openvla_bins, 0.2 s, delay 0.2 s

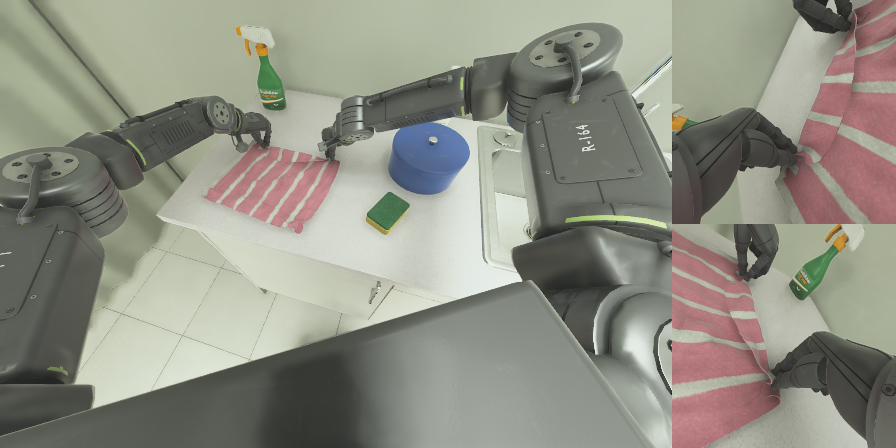R -14 -195 656, -2 49 87, -45 -78 44, 0, tips 12 33 106, 21 41 105, 7 42 106, -8 36 47, -18 35 43. L -213 -242 681, -9 28 95, -67 69 -27, 0, tips 12 -33 106, 20 -42 106, 6 -43 107, -9 -36 47, -18 -35 43. Camera 1389, 0 -52 -86

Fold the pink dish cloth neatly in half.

129 125 130 128 116 108 0 128 128 128 128 128 128 128 128 128 128 128 128 128 128 128 128 127 127 137 128 155 0 128 128 128 128 128 128 128 128 128 128 128 128 128 128 128
